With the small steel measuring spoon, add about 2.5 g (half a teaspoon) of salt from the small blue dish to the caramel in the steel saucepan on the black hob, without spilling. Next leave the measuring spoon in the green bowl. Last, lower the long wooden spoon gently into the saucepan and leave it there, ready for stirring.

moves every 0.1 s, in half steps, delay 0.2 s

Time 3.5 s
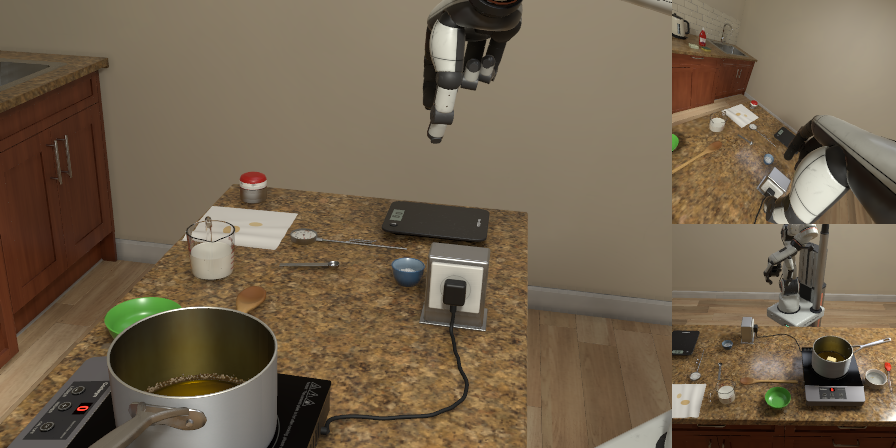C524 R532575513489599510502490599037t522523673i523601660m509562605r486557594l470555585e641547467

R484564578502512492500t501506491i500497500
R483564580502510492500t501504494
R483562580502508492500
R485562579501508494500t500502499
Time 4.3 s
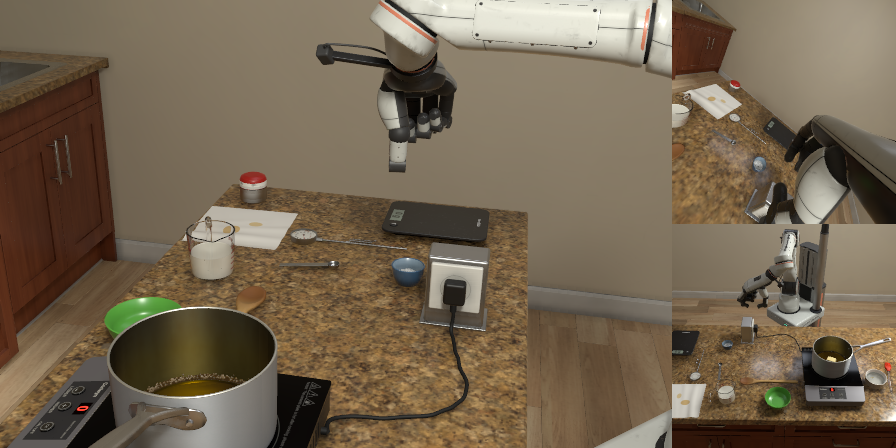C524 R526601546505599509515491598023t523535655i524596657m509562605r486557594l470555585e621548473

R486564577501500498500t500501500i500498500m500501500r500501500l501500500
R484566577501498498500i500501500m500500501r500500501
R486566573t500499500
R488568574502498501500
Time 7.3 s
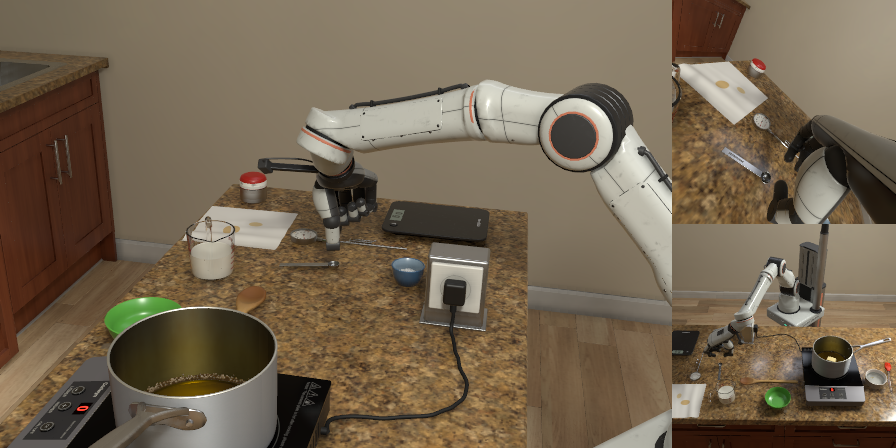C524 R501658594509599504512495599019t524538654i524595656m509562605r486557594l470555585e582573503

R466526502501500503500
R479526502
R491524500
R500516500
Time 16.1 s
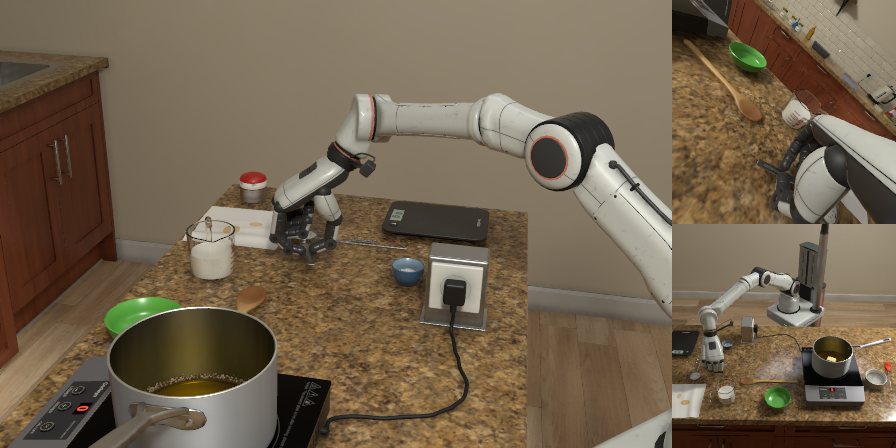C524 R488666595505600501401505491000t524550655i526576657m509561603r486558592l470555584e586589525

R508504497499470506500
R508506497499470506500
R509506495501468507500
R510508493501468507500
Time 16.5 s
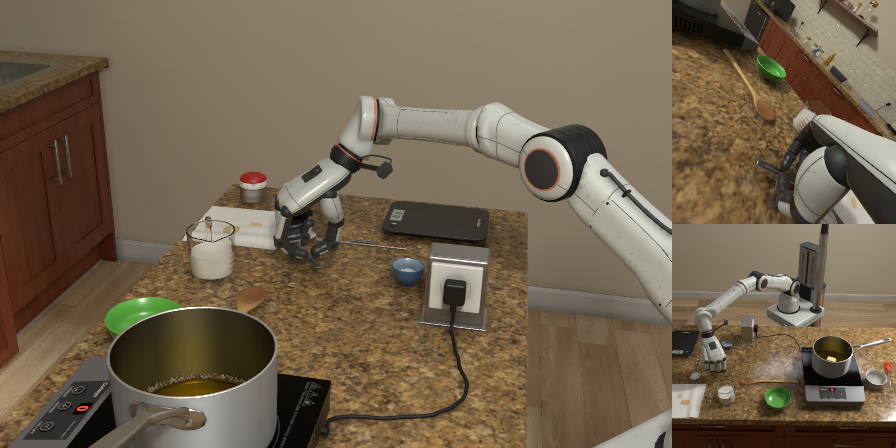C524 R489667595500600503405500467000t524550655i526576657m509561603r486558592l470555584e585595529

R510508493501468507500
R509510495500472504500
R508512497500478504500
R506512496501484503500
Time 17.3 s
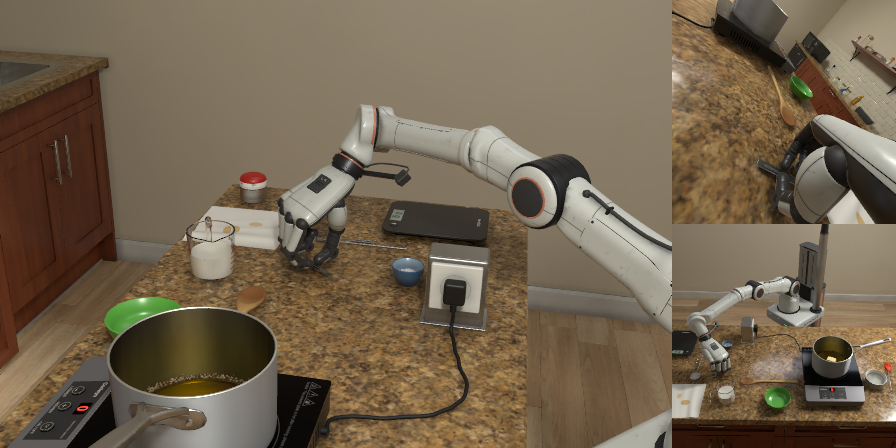C524 R491672594491600503421495439000t524550655i526576657m509561603r486558592l470555584e583608535

hold
hold
R503502499
R503504499
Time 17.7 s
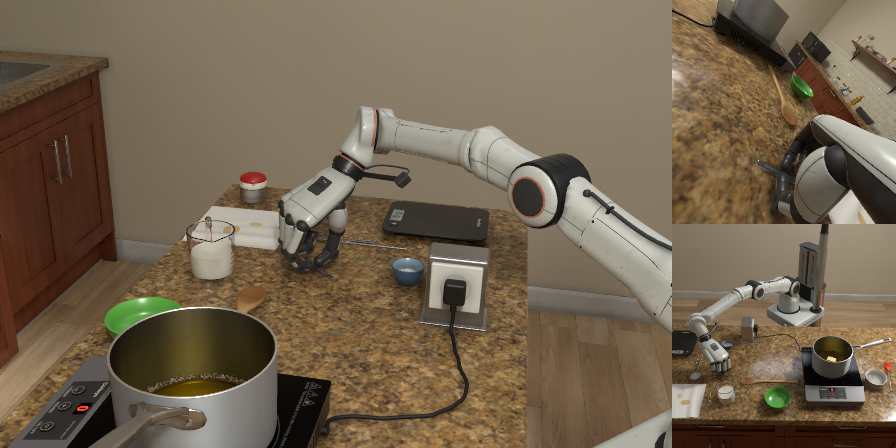C524 R491672594491600504421495439000t524550655i526576657m509561603r486558592l470555584e583607534

R503498499
hold
hold
hold
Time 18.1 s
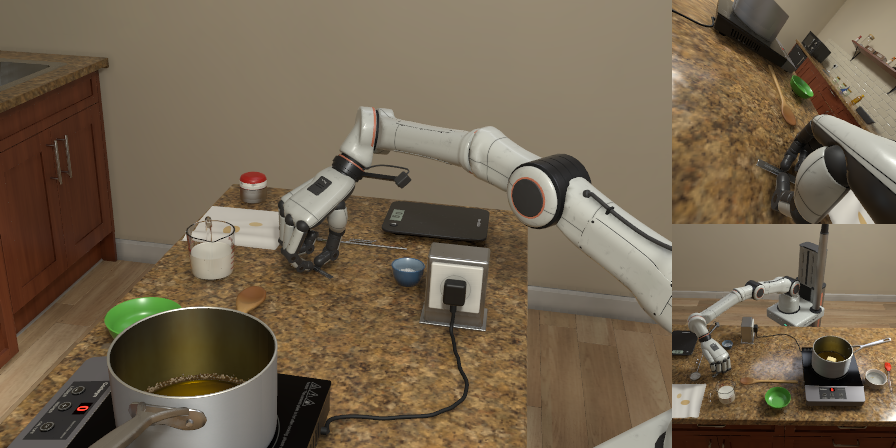C524 R491672594491600504421495439000t524550655i526576657m509561603r486558592l470555584e583607534

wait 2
Ri500499500
hold
Ri500501500
Rt500499500
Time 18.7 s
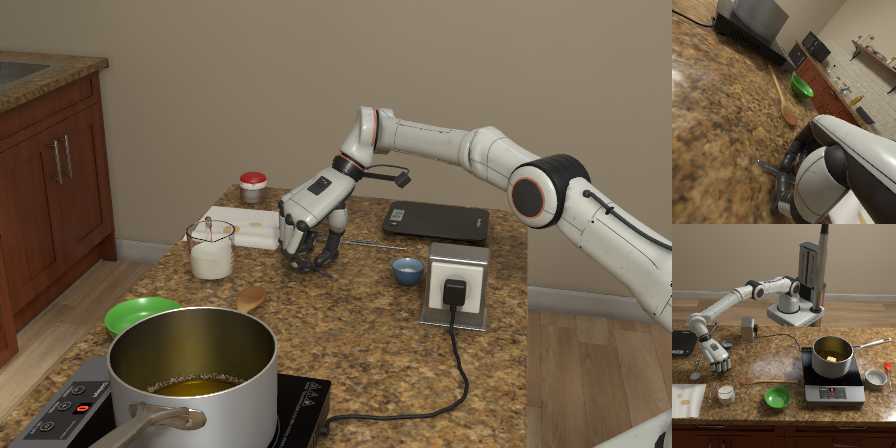C524 R491672594491600504421495439000t524550655i526576657m509561603r486558592l470555584e583607534

Rt500497500i500502500
Rt500496500i499503500
Rt500495500i499506500
Rt500492500i498512500m500500501r500500501
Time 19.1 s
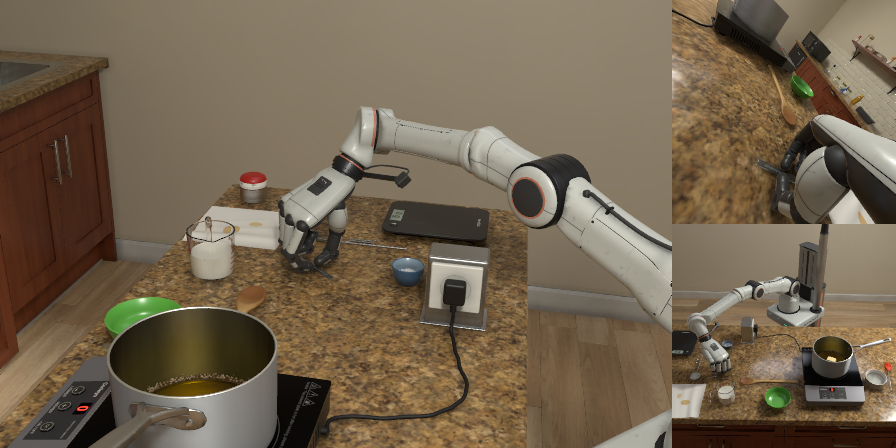C524 R491672594491600504421495439000t524548655i526578657m509562603r486558592l470555584e583607534

Ri498512500l500500501
Rt501497500i499508500m500500501
Rm500500501r500499501
hold
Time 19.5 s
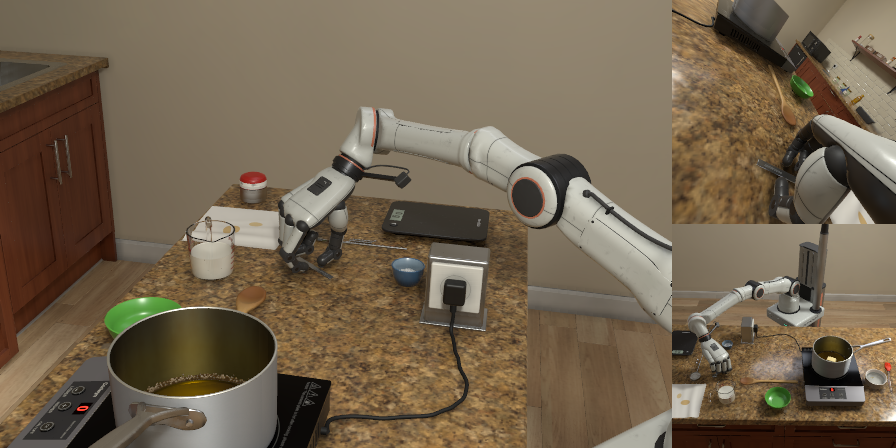C524 R491672594491600504421495439014t524541655i524590657m509562604r486558593l469555584e583607534

Rt500501500
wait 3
R503492499t499496500i499503500
R503484499
R503474497
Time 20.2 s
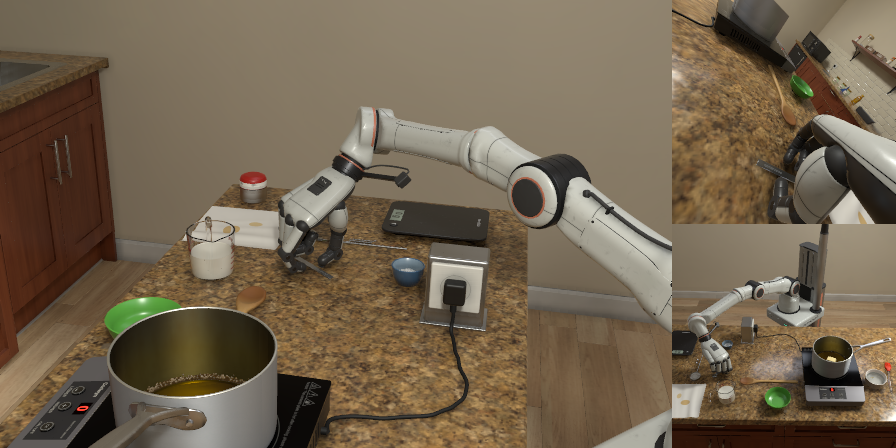C524 R491672594491600504421495439014t525541655i525592657m509562605r486557594l469555584e583607534

R503468497t500499500
R503464497499504497500
R503464497499508493500
R503466495499514488500
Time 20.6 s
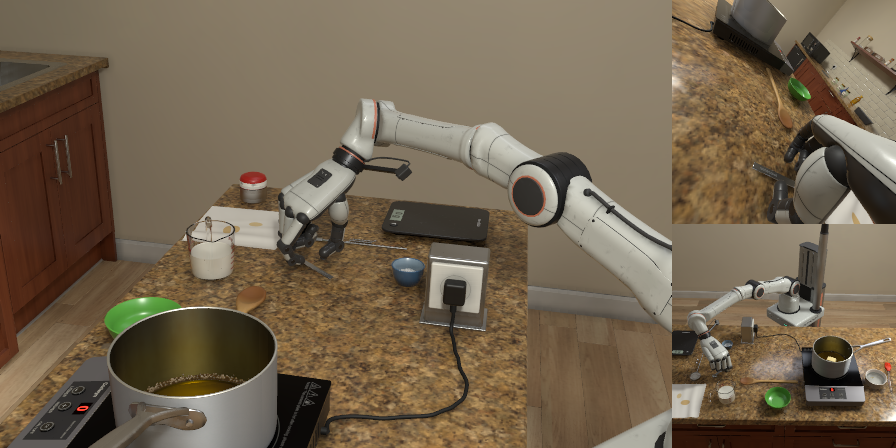C524 R491667594491599504421495439019t524538655i524595657m509562605r486557594l469555584e584606534

R503474495498520486500
R502484496499524484500
R502490496499526482500
R503492495499528482500
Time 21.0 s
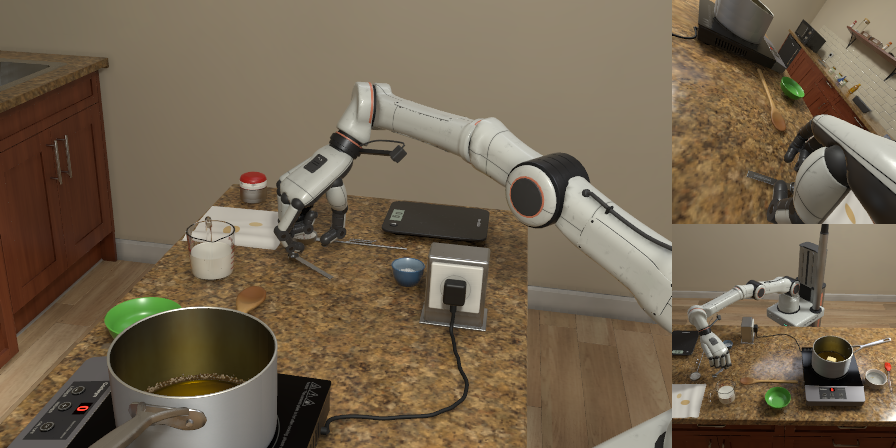C524 R491660593501600503414502450019t524538655i524595657m509562605r486557594l469555584e582606533

R502490496499530484500
R502490496499532484500
R501492498500530485500
R500492496502530486500
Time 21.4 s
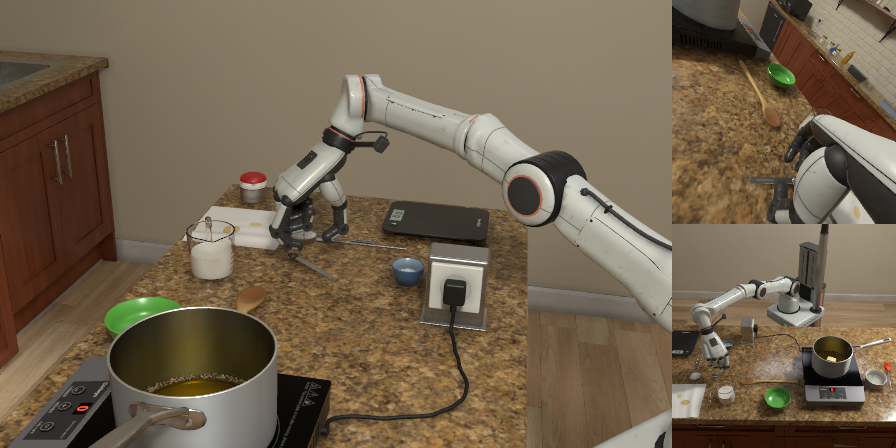C524 R492659592513599500406513467019t524538655i524595657m509562605r486557594l469555584e580605531

R502492496502532486500
R501490498501532487500
R501492498501532487500
R503494497503534488500
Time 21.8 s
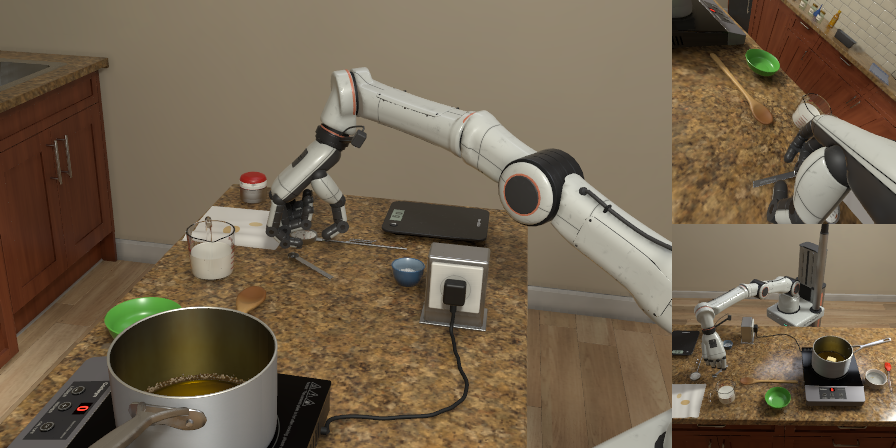C524 R492658592526596494403525494019t524538655i524595657m509562605r486557594l469555584e578603528

R503492497505534489500
R503488499505534489500
R503492499504534491500
R503494499504534491500
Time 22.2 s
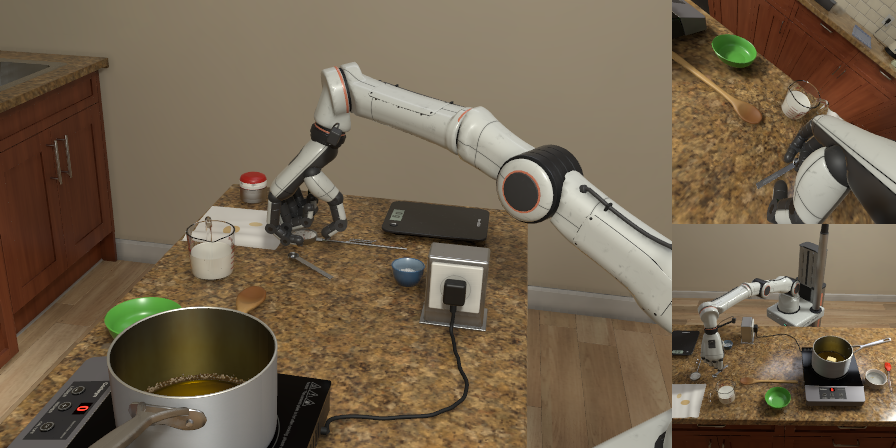C524 R493657591531594489407533517019t524538655i524595657m509562605r486557594l469555584e577600526

R504490500504532491500
R503490499506534492500
R505492498506534492500
R506492496506534492500
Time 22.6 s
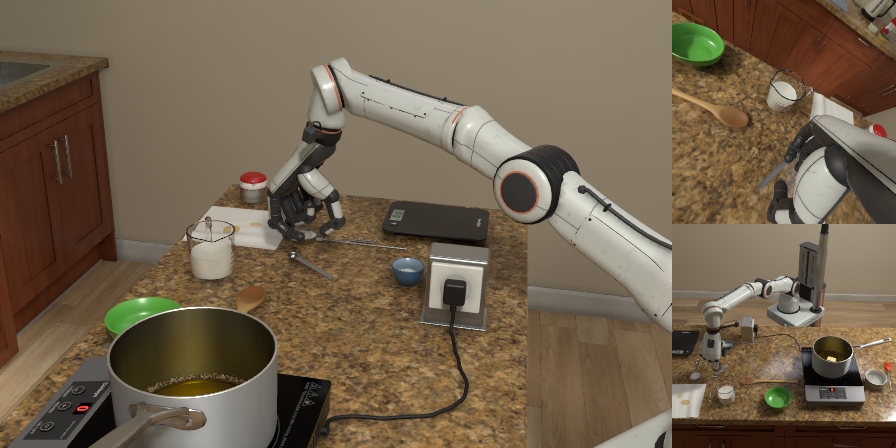C524 R493655591534592481419539544019t524538655i524595657m509562605r486557594l469555584e575600523

R505492498507534494500
R505492498507534494500
R506490496507534494500
R506494496507534494500
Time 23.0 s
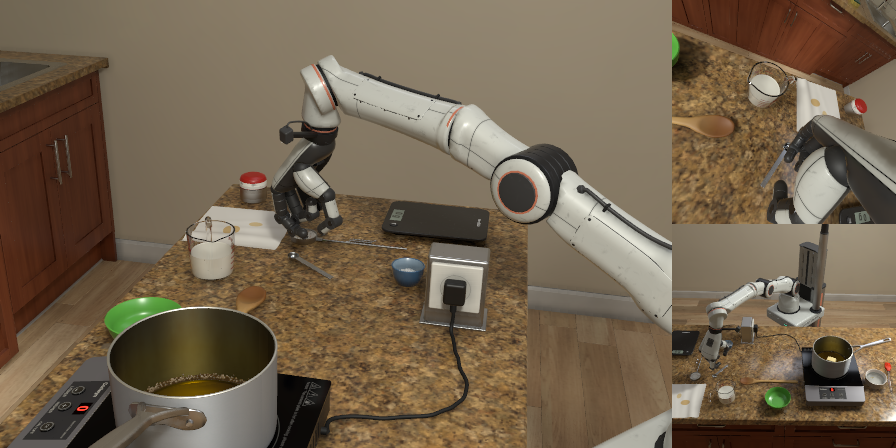C524 R493654591534591477434540564019t524538655i524595657m509562605r486557594l469555584e574598521

R506492496509534495500
R505494498508534497500
R506494496508534497500
R508494497510534498500
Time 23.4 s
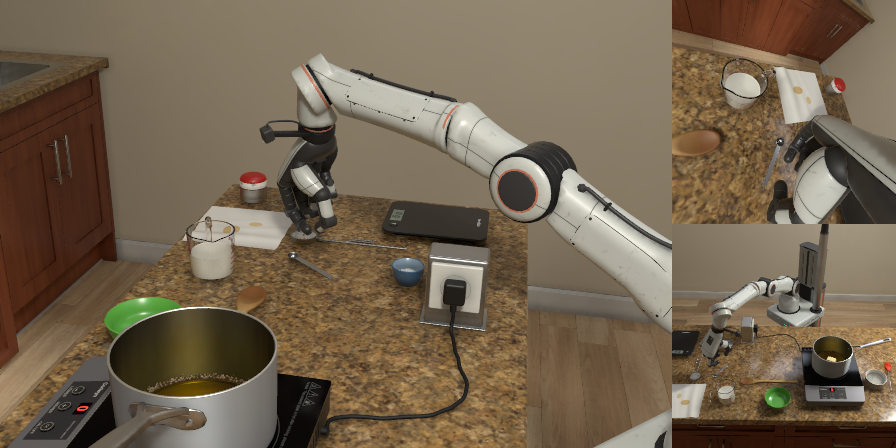C524 R493652590529592473459538583019t524538655i524595657m509562605r486557594l469555584e573597518

R506494496510534498500
R507494494510534498500
R507498494510534498500
R509498495510532498500
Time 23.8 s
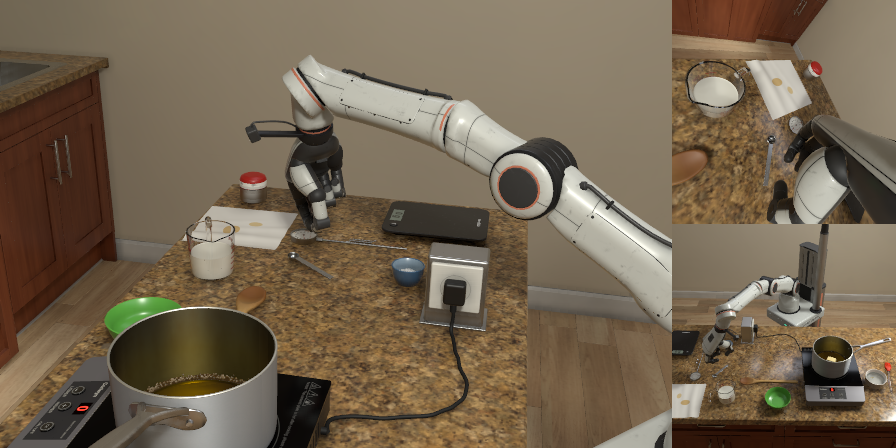C524 R494651590522593472484532593019t524538655i524595657m509562605r486557594l469555584e572595516

R509500495512534499500
R507502494512534499500
R508502493512532499500
R510504493511532501500
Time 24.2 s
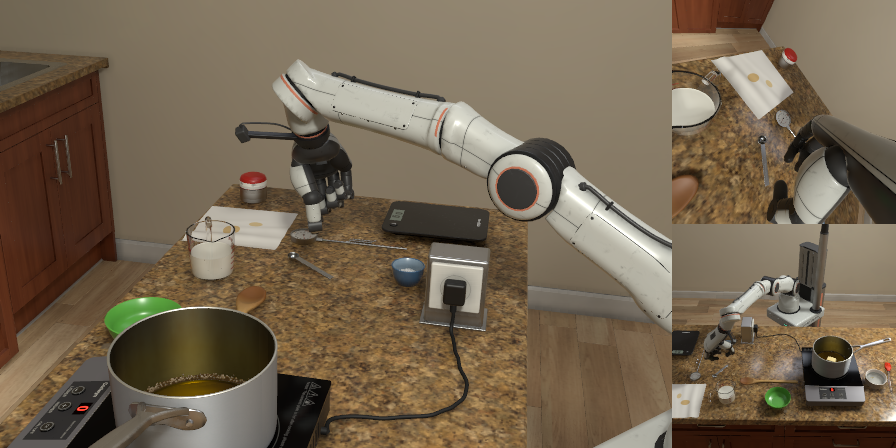C524 R494651590516595474506525597019t524538655i524595657m509562605r486557594l469555584e571594514

R508504493513532501500
R508504493513534500500
R506504492513534500500
R508506493514532502500
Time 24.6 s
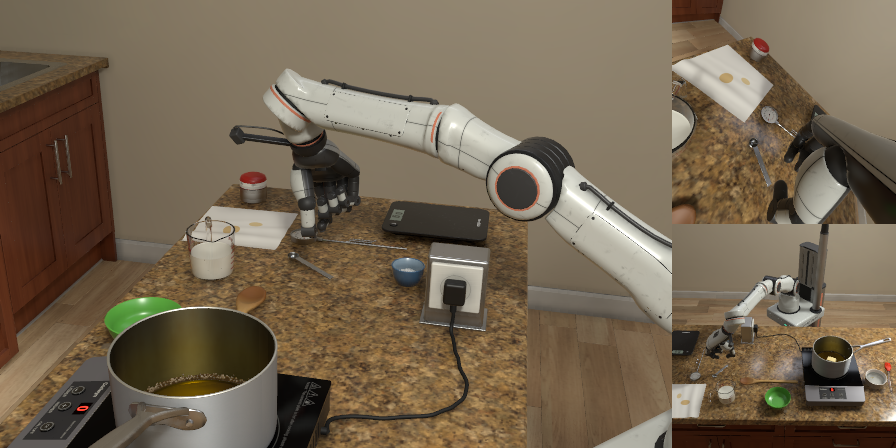C524 R495653589508598481534515593019t524538655i524595657m509562605r486557594l469555584e569594511

R508506493514530502500
R508504493514532502500
R508506493516532503500
R509506491516530503500
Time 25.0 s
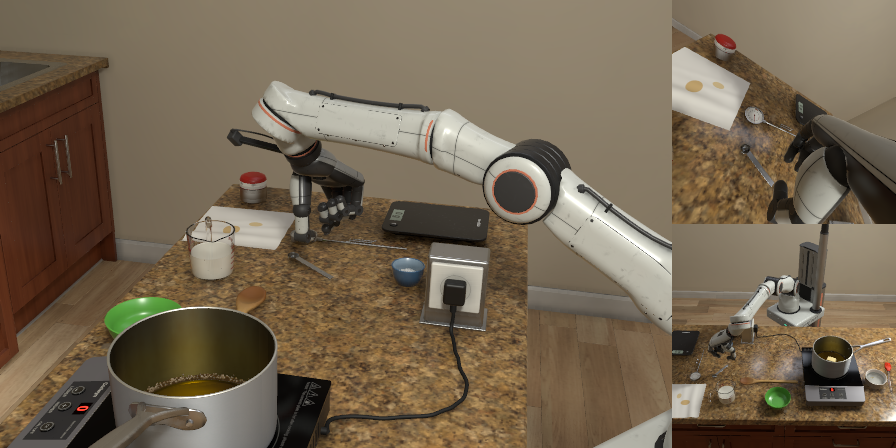C524 R495654588502600491556506583019t524538655i524595657m509562605r486557594l469555584e567595509

R509504491517528501500
R506504492514524502500
R505502494511518501500
R506502496506512501500
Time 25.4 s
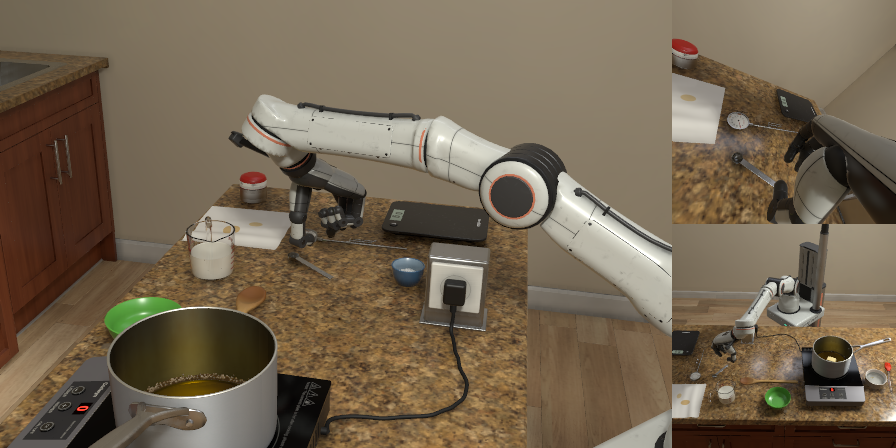C524 R496655587499600503572499569019t524538655i524595657m509562605r486557594l469555584e566595507

R506502496504508500500
hold
R503498499500500500500
hold
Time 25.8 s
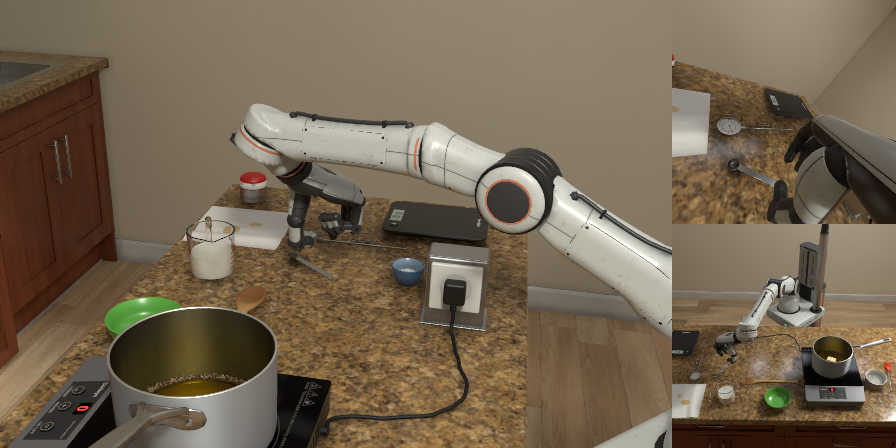C524 R496656587499599510579495561019t524538655i524595657m509562605r486557594l469555584e565596506

hold
R502504501500498500500
R500510504500494500500
R498522508500490500500
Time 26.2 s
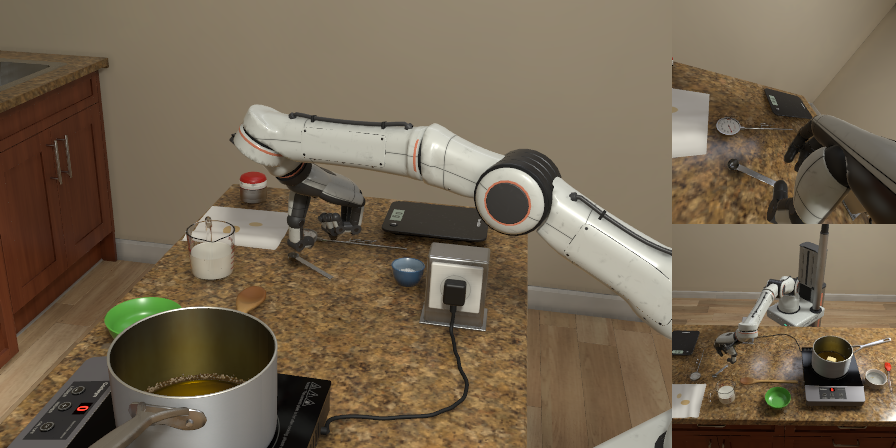C524 R496656587499600510579495561019t524538655i524595657m509562605r486557594l469555584e565596506

R495530511502486501500
R494538513502484501500
R495538511499486502500
R497534507499492502500
